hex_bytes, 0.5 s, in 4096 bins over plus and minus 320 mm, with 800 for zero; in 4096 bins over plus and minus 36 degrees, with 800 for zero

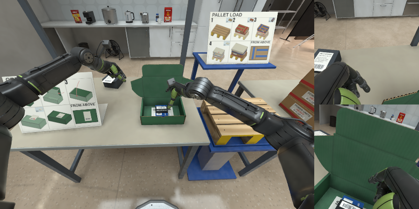R 58 394 468, -40 91 15, -3 -17 98, 71, tips 15 -13 123, 16 103 125, 6 43 74, -10 41 65, -22 40 58. L -183 336 570, 59 81 2, 18 -11 -98, 14, tips 16 -26 124, 16 -67 125, 6 -44 73, -10 -40 65, -21 -39 59. Base. Head 0 43. Camera 555, 0 68 73, 100 0 0

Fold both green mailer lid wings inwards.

8CB83768327E76B4CE43A8008008008008008008008008007FF8008068058008077F87FD7FE8018047F8D047F980D8067F97ED8078008008008018008077FD800808800800800800800
